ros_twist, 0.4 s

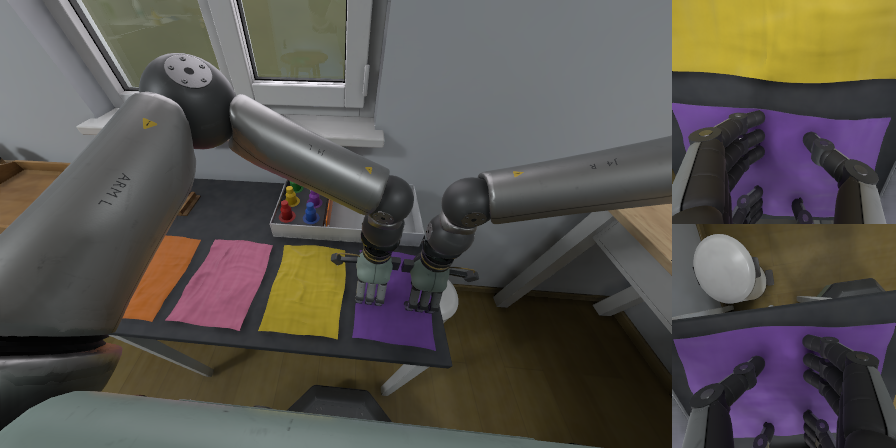R 410 -173 18, 0 0 -100, -100 5 0, 43, tips 0 -31 145, 23 30 147, 0 30 147, -23 30 146. L 418 -55 18, -1 0 -100, 100 -6 -1, 43, tips 0 31 145, 23 -30 147, 0 -30 146, -23 -30 147. Base. Head 5 48. Camera 132 5 570, 66 6 -75, 9 -100 0

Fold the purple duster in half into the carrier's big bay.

right_twist: {linear: {x: 0.000, y: 0.000, z: 0.000}, angular: {x: 0.00, y: 0.00, z: 0.00}}
right_gripper: {position: 0.024}
right_thumb: {thumb_x: 0.000, thumb_y: 0.014, thumb_z: 0.000}
right_index: {index_x: 0.000, index_y: -0.016, index_z: 0.000}
right_middle: {middle_x: 0.000, middle_y: -0.010, middle_z: 0.000}
right_ring: {ring_x: 0.000, ring_y: -0.016, ring_z: 0.000}
left_twist: {linear: {x: -0.001, y: 0.000, z: 0.000}, angular: {x: 0.00, y: 0.00, z: 0.00}}
left_gripper: {position: 0.022}
left_thumb: {thumb_x: 0.000, thumb_y: -0.007, thumb_z: 0.000}
left_index: {index_x: 0.000, index_y: 0.014, index_z: 0.000}
left_middle: {middle_x: 0.000, middle_y: 0.016, middle_z: 0.000}
left_ring: {ring_x: 0.000, ring_y: 0.015, ring_z: 0.000}
cmd_vel: {linear: {x: 0.000, y: 0.000}, angular: {z: 0.000}}
head: {pan: 0.00, tilt: 0.00}
